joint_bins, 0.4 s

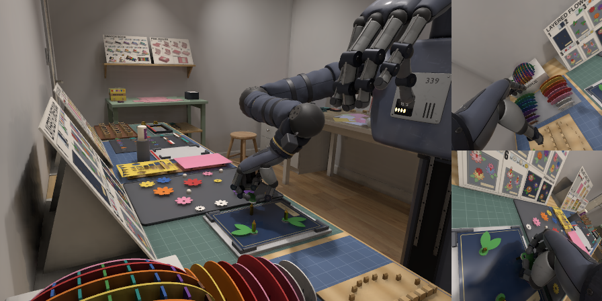R joints 74 24 -87 104 44 -112 122, 521 -104 42, -1 0 -100, 67 -74 0, 4, tips 18 33 107, 19 59 108, 6 44 68, -10 41 61, -22 40 55. L joints 77 33 -35 103 51 -115 40, 563 206 315, 0 0 -100, -100 0 0, 96, tips 15 12 123, 21 -106 124, 4 -106 125, -13 -107 122, -28 -104 102. Torso joints 645. Base. Camera 896 445 345, -46 -85 -26, -88 48 2

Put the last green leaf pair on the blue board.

129 128 120 126 129 135 132 3 128 128 128 128 128 128 128 128 128 128 128 128 128 128 128 127 128 128 129 128 128 128 255 128 128 128 128 128 128 128 128 128 128 128 128 128 128 128 129 128 128 128
